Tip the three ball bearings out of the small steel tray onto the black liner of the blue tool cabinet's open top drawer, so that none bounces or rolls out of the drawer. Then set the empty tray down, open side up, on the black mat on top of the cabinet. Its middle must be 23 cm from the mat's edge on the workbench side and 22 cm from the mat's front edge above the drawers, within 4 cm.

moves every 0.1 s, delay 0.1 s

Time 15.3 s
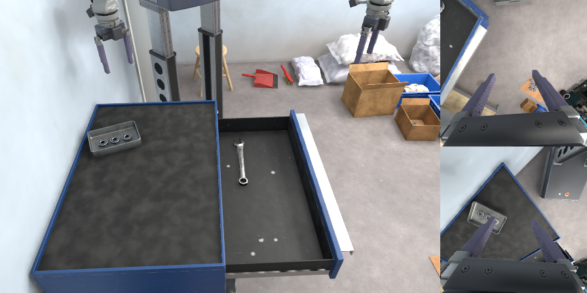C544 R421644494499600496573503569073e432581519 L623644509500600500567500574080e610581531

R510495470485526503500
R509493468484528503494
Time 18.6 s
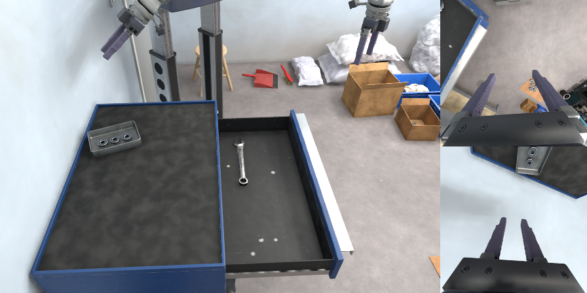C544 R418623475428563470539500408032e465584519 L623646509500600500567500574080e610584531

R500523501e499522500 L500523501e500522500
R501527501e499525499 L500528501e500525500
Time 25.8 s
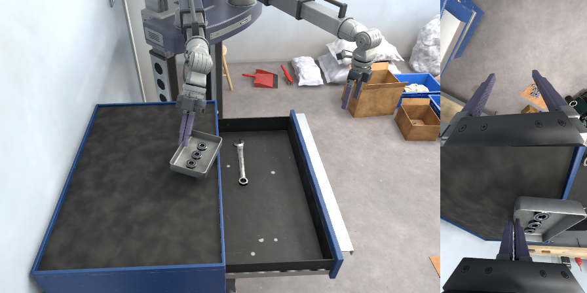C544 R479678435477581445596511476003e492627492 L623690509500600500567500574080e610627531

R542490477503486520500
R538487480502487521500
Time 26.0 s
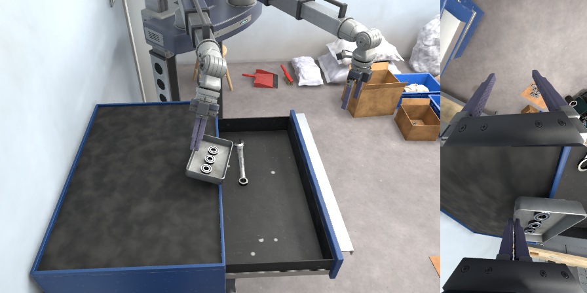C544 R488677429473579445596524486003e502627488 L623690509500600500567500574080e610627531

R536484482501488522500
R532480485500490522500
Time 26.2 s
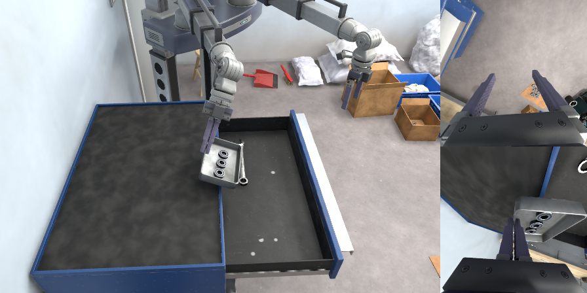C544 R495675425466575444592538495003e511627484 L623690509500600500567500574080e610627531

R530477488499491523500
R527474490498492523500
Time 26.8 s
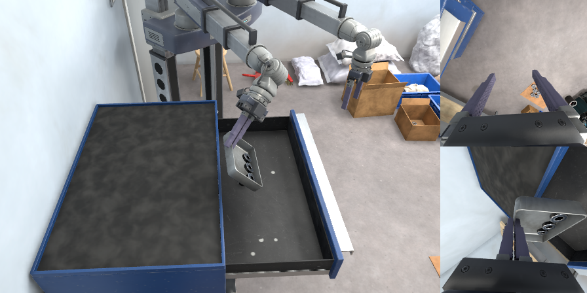C544 R511660419444552436564576506003e537627481 L623690509500600500567500574080e610627531

R517460499497497525500
R515458500496498525500
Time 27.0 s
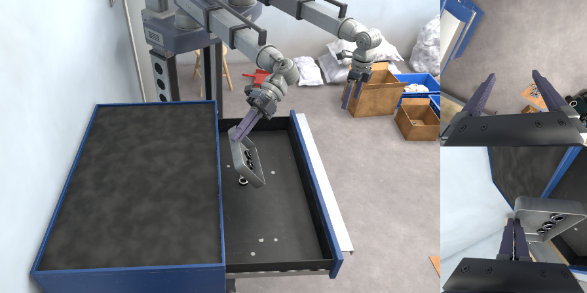C544 R515653418438541434551586506003e543627481 L623690509500600500567500574080e610627531

R514457502496499524500
R510465502497500519500
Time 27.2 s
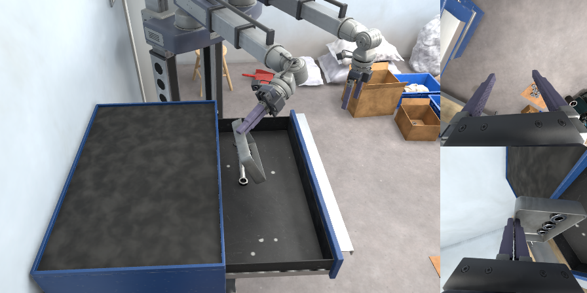C544 R518646418433529432536593504003e548627482 L623690509500600500567500574080e610627531

R506476502498500512500
R502486501498500506500
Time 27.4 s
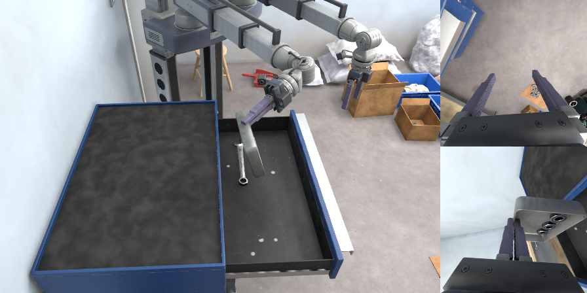C544 R520640418430520432524597503003e551627482 L623690509500600500567500574080e610627531

hold
hold
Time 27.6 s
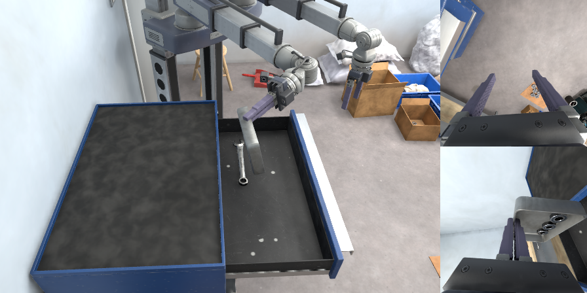C544 R520638418429517432521598502003e551627482 L623690509500600500567500574080e610627531

R499498502500500500500
hold
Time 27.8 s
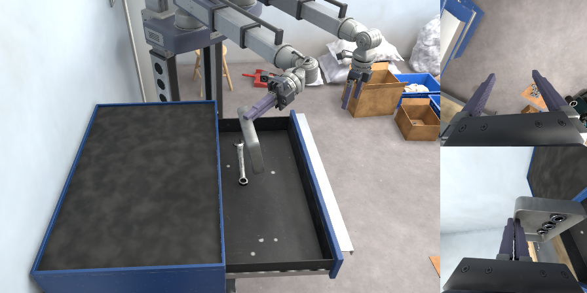C544 R520638418429517432521598502003e551627482 L623690509500600500567500574080e610627531

hold
R500499501 L500500501
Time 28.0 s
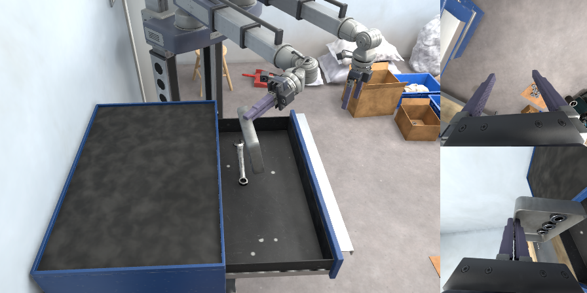C544 R520638418429517432521598502003e551627482 L623690509500600500567500574080e610627531

R500502501e500505500 L500503501e500505500
R500508501e500510500 L500509501e500510500
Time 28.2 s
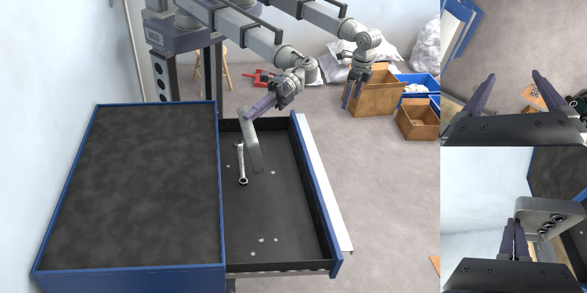C544 R520638418429517432521598502003e551628482 L623690509500600500567500574080e610628531

R500514502e500516500 L500515501e500516500
R500519502e500521500 L500521501e500521500
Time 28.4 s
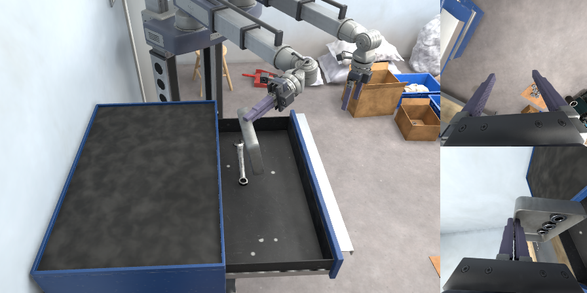C544 R520640418429517432521598502003e551630482 L623692509500600500567500574080e610630530

R500524502e500524500 L500525501e500524500
R500529501e500525500 L500530501e500525501
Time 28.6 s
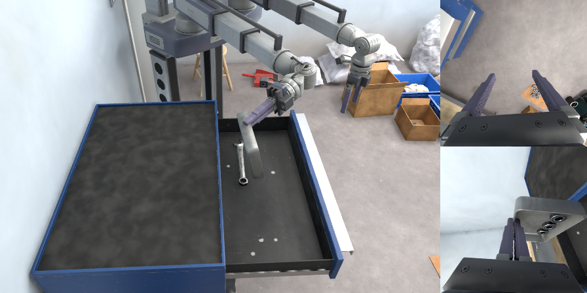C544 R520645418429517432521598502003e551635482 L623697509500600500567500574080e610635530

R500528501e500525499 L499530502e500525501
R500527501499500501500e500525500 L499530502e500525501
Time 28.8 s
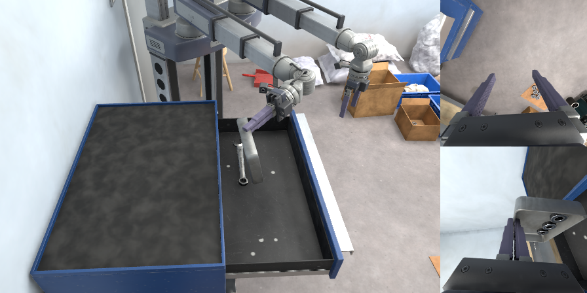C544 R520651418429518432522598503003e551640482 L623702509500600500567500574080e610640531

R500526502e500525500 L500531501e500525500
R499525502e500525500 L500530501e500525500
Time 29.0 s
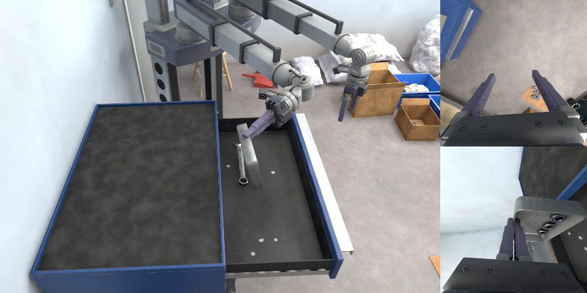C544 R520656418429518432522598504003e551645482 L623707509500600500567500574080e610645531

R499525502e500525500 L500530501e500525500
R500524501e500525500 L500530501e500525500
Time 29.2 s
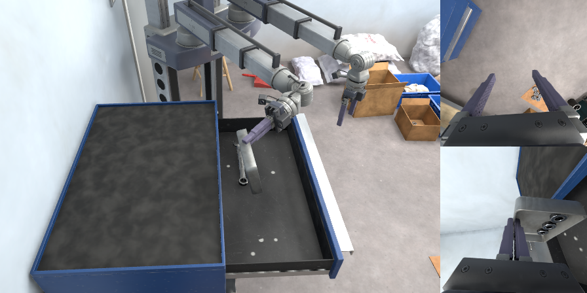C544 R520661418429518432522598504003e551650482 L623712509500600500567500574080e610650531

R500524501e500525500 L500530501e500525500
R500525501e500525500 L500530501e500525500
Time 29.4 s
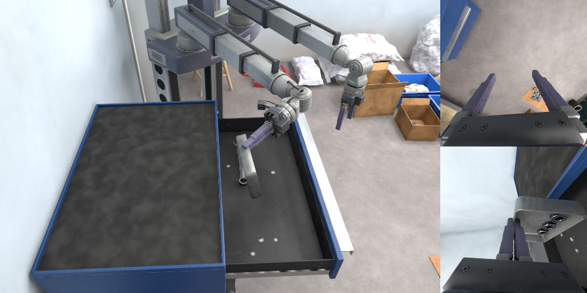C544 R520666418429518432522598504003e551655482 L623717509500600500567500574080e610655531

R500525502e500525500 L499530501e500525500
R500525501e500525500 L500530501e500525500
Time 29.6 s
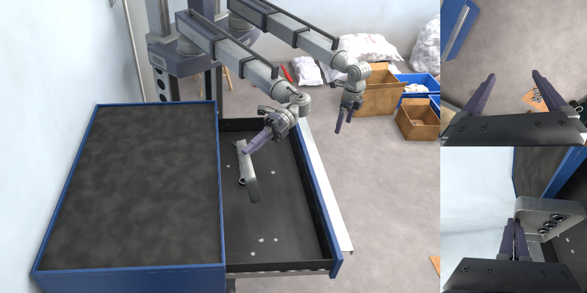C544 R520671418429518432522598504003e551660482 L623722509500600500567500574080e610660531

R500525501e500525500 L500530501e500525500
R500525501e500525500 L500529501e500525500
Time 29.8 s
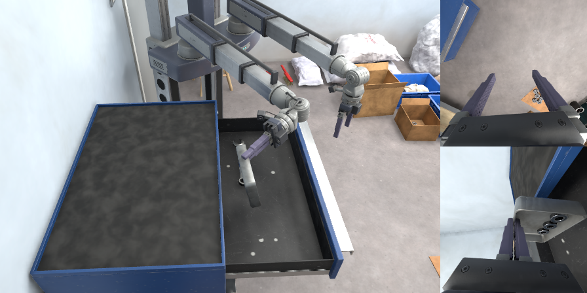C544 R520676418429518432522598504003e551665482 L623727509500600500567500574080e610665531

R500524502e500525500 L500529501e500525500
R499525502e500525500 L499530501e500525500
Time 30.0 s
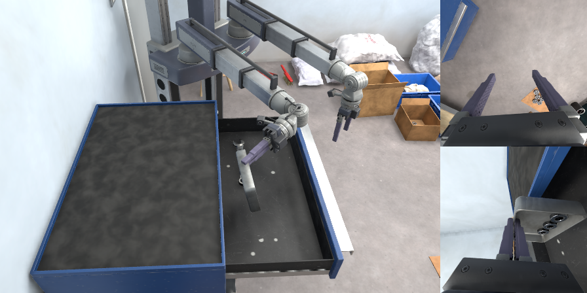C544 R520681418429518432522598504003e551670482 L623732509500600500567500574080e610670531

R500524501e500525500 L500529501e500525500
R500521501e500525500 L500526501e500525500
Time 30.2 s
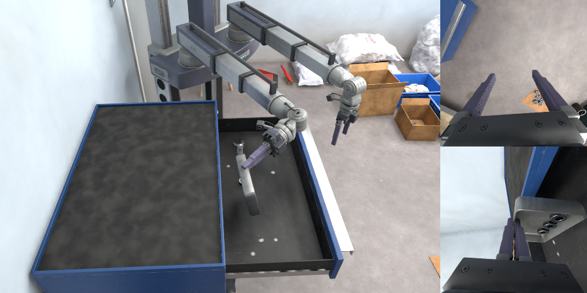C544 R520686418429518432522598504003e551675482 L623737509500600500567500574080e610675531

R500515501e501522500 L500520501e500522500
R500509502e500514501 L500512501e500514500
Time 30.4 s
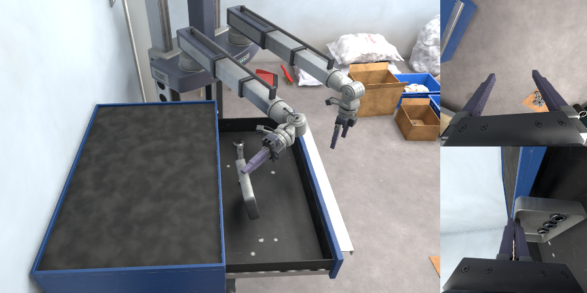C544 R520690418429517432521598503003e551680482 L623742509500600500567500574080e610680531

hold
L500499501
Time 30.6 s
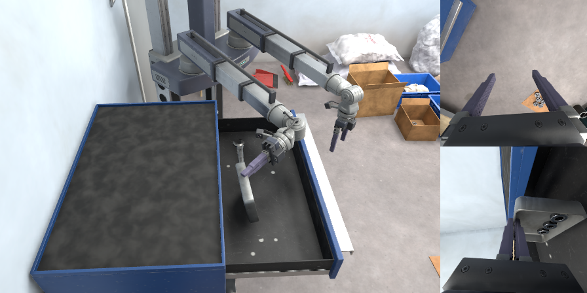C544 R520692418429517432521598502003e551681482 L623744509500600500567500574080e610681531

hold
hold
